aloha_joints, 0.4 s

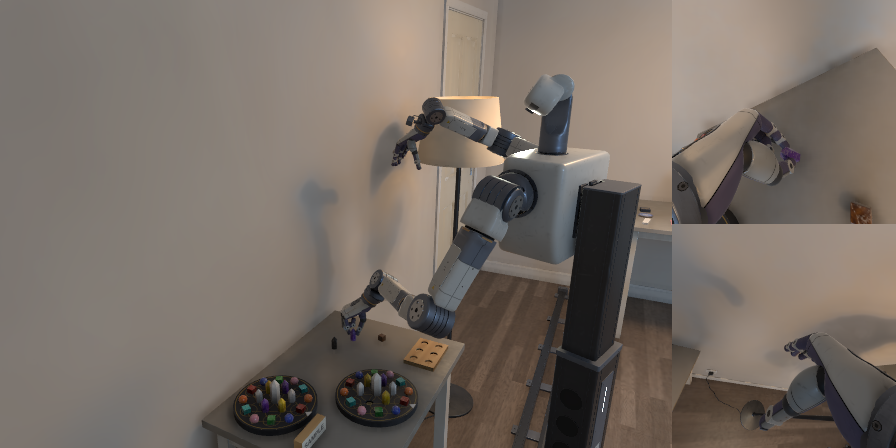R joints 98 23 -70 91 -116 97 -119, 606 -54 572, 0 0 -100, 100 0 0, 96, tips 15 -12 123, 21 106 124, 4 106 125, -13 107 122, -28 104 102. L joints 11 27 -30 89 -6 -71 71, 528 294 52, 0 0 -100, -79 -61 0, 5, tips 15 -32 124, 16 -60 125, 7 -44 68, -10 -40 60, -21 -40 54. Torso joints 847. Camera -529 1269 886, 72 -62 -30, -66 -75 -2
[0.194, 0.477, -0.527, 1.549, -0.099, -1.236, 1.241, 0.05, 0.015, -0.032, 0.124, 0.016, -0.060, 0.125, 0.007, -0.044, 0.068, -0.010, -0.040, 0.060, -0.021, -0.040, 0.054, 1.714, 0.400, -1.222, 1.584, -2.033, 1.700, -2.069, 1.00, 0.015, -0.012, 0.123, 0.021, 0.106, 0.124, 0.004, 0.106, 0.125, -0.013, 0.107, 0.122, -0.028, 0.104, 0.102, 0.847]

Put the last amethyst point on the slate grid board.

[0.171, 0.577, -0.476, 1.790, -0.001, -1.399, 1.178, 0.00, 0.016, -0.044, 0.120, 0.018, -0.049, 0.121, 0.007, -0.044, 0.064, -0.010, -0.041, 0.057, -0.021, -0.040, 0.052, 1.713, 0.400, -1.223, 1.586, -2.033, 1.701, -2.067, 1.00, 0.015, -0.012, 0.123, 0.021, 0.106, 0.124, 0.004, 0.106, 0.125, -0.013, 0.107, 0.122, -0.028, 0.104, 0.102, 0.848]
